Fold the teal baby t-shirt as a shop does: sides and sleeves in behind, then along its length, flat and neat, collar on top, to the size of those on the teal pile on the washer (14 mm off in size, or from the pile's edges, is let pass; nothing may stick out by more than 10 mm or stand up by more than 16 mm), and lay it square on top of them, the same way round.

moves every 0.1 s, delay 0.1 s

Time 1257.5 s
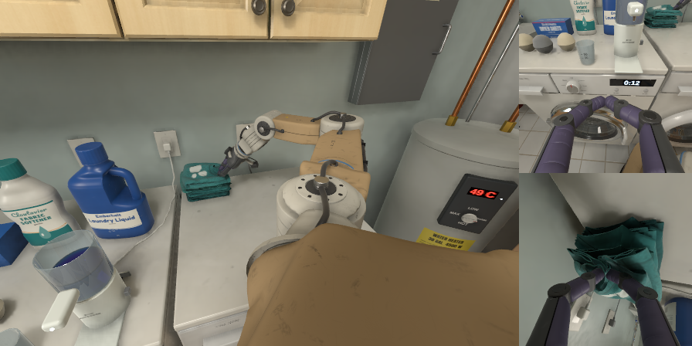C533 R466605423442574534484531406005t500488646i500510646e546546362 L422612241469541586594500535000t500507645i500493646e460613135 E425532

R500498498489499497500t500497500i500504500
R500498498489499497500i500501500
R500498498489498497500t500499500i500502500 Li500504498
R500498497492498498500
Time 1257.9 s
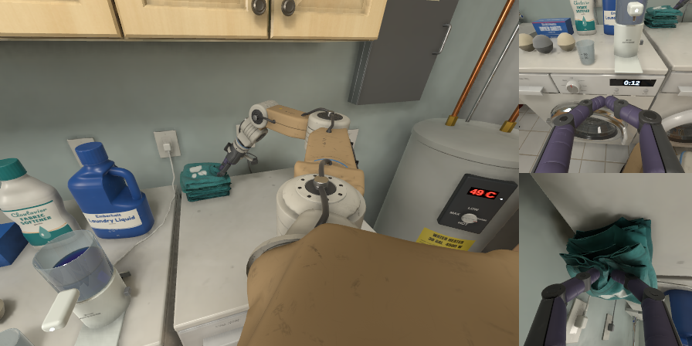C533 R465605422444580523486518403014t500484646i500515646e540546364 L422612241469541586594500535000t500507645i500493646e460613135 E425532

R500498496495498499500t500497500i500503500
R501498497496498500500 Li500504499
R501498497496498500500t500496500i500504500
R501498497496498500500t500498500
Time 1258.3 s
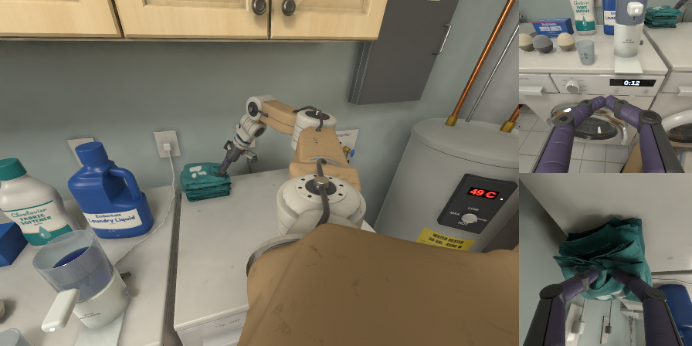C533 R465606421445582512489508401020t500481646i500518646e532546366 L422612241469541586594500535000t500507645i500493646e460613135 E425532

R500498496497498500500t500496500i500504500
R501498496498498500500i500503500
R501498496499498500500t500496500i500505500
R501498496499498500500
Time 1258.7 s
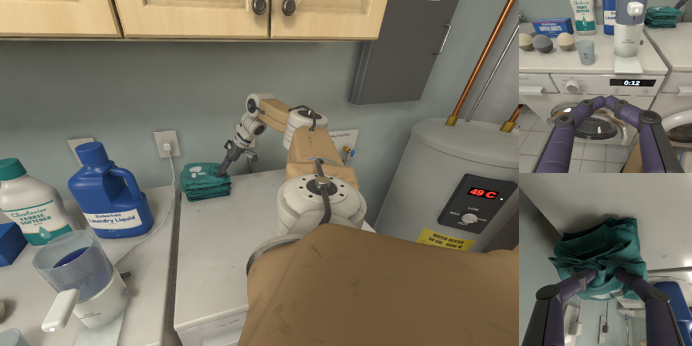C533 R465605420444583507492504400028t500477646i500522646e529546367 L422612241469541586594500535000t500507645i500493646e460613135 E425532

R501498496499498500500t500496500i500505500
R501498497499498500500
R501498497
R501499497500499500500
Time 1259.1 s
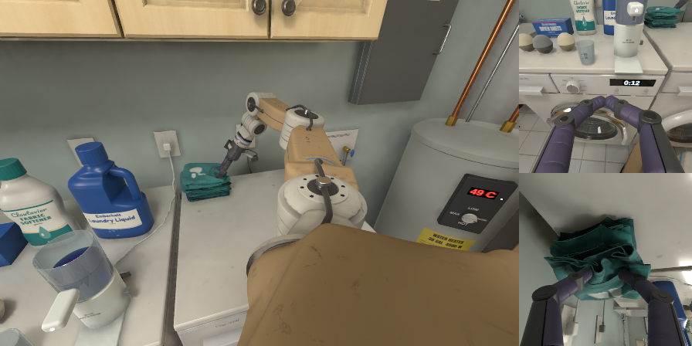C533 R465605419444583504495502400037t500473646i500526646e526545367 L422612241469541586594500535000t500507645i500493646e460613135 E425532

hold
hold
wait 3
R501498499
R501498500
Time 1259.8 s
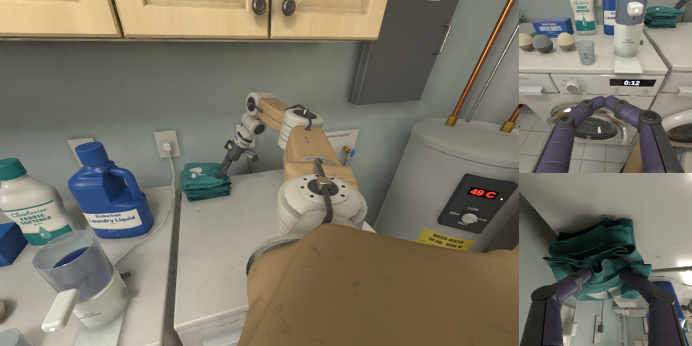C533 R466605419444583504496502400038t500472646i500527646e526545367 L422612241469541586594500535000t500507645i500493646e460613135 E425532

R500498501499501500500
R500499501 Li500503498
R500499501
R501498501
